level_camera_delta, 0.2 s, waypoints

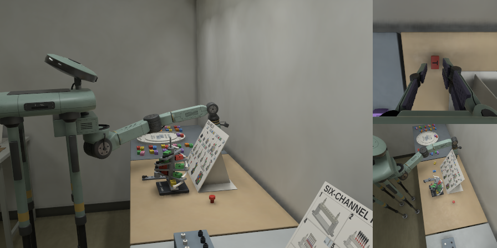R 183 549 1957, 15 99 2, 15 0 -99, 35. Base. Camera 1478, 0 20 98, 100 2 0

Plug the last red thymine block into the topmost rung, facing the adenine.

R501499499500500500500 B500500500
